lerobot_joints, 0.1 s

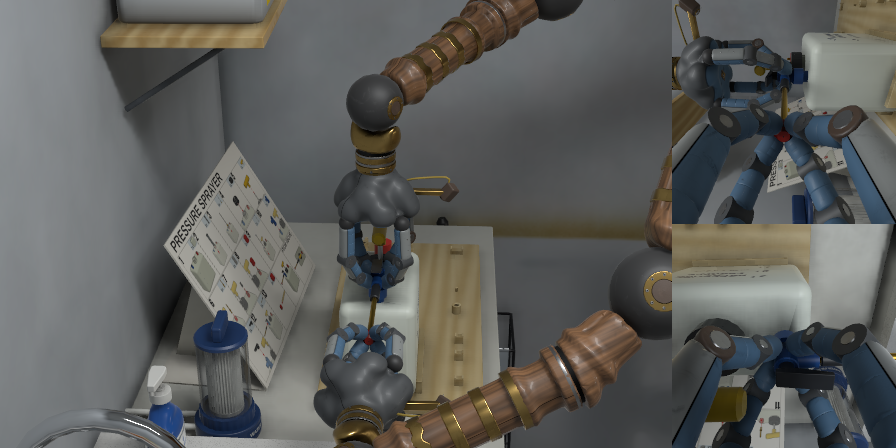R joints -24 68 -86 55 70 -79 10, 555 361 226, -1 1 -100, 35 94 1, 14, tips 0 -16 177, 18 -2 176, -2 18 177, -16 0 177. L joints -83 -35 106 52 121 -105 -67, 476 527 222, 44 -90 1, -64 -33 -69, 10, tips 0 14 178, 15 -1 178, 0 -15 179, -15 0 178. Torso joints 636. Base. Camera -191 1672 1084, 47 -76 -45, -86 -52 -3
{"right_j1.pos": -23.6, "right_j2.pos": 67.7, "right_j3.pos": -86.5, "right_j4.pos": 55.0, "right_j5.pos": 70.0, "right_j6.pos": -79.5, "right_j7.pos": 10.2, "right_grip.pos": 7, "right_thumb_x.pos": 0.0, "right_thumb_y.pos": -16.0, "right_thumb_z.pos": 176.9, "right_index_x.pos": 18.5, "right_index_y.pos": -2.3, "right_index_z.pos": 176.4, "right_middle_x.pos": -1.6, "right_middle_y.pos": 17.9, "right_middle_z.pos": 177.1, "right_ring_x.pos": -15.6, "right_ring_y.pos": 0.4, "right_ring_z.pos": 176.7, "left_j1.pos": -83.3, "left_j2.pos": -35.3, "left_j3.pos": 106.2, "left_j4.pos": 52.3, "left_j5.pos": 121.5, "left_j6.pos": -104.8, "left_j7.pos": -66.6, "left_grip.pos": 5, "left_thumb_x.pos": 0.0, "left_thumb_y.pos": 14.3, "left_thumb_z.pos": 178.1, "left_index_x.pos": 15.0, "left_index_y.pos": -0.6, "left_index_z.pos": 178.0, "left_middle_x.pos": -0.4, "left_middle_y.pos": -15.1, "left_middle_z.pos": 179.1, "left_ring_x.pos": -14.9, "left_ring_y.pos": -0.1, "left_ring_z.pos": 178.0, "t1.pos": 636.5, "forward.pos": 0.0, "left.pos": 0.0, "turn_left.pos": 0.0}

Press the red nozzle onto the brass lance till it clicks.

{"right_j1.pos": -23.7, "right_j2.pos": 67.6, "right_j3.pos": -86.4, "right_j4.pos": 54.8, "right_j5.pos": 70.1, "right_j6.pos": -79.3, "right_j7.pos": 10.2, "right_grip.pos": 0, "right_thumb_x.pos": 0.0, "right_thumb_y.pos": 8.7, "right_thumb_z.pos": 160.1, "right_index_x.pos": -16.5, "right_index_y.pos": 1.7, "right_index_z.pos": 151.4, "right_middle_x.pos": 1.3, "right_middle_y.pos": -19.0, "right_middle_z.pos": 150.0, "right_ring_x.pos": 19.4, "right_ring_y.pos": -1.6, "right_ring_z.pos": 149.7, "left_j1.pos": -83.2, "left_j2.pos": -35.1, "left_j3.pos": 106.1, "left_j4.pos": 52.5, "left_j5.pos": 121.4, "left_j6.pos": -104.7, "left_j7.pos": -66.6, "left_grip.pos": 0, "left_thumb_x.pos": 0.0, "left_thumb_y.pos": -19.7, "left_thumb_z.pos": 152.6, "left_index_x.pos": -32.0, "left_index_y.pos": -2.2, "left_index_z.pos": 135.0, "left_middle_x.pos": 0.7, "left_middle_y.pos": 35.8, "left_middle_z.pos": 132.1, "left_ring_x.pos": 32.1, "left_ring_y.pos": 1.5, "left_ring_z.pos": 135.0, "t1.pos": 636.4, "forward.pos": 0.0, "left.pos": 0.0, "turn_left.pos": 0.0}
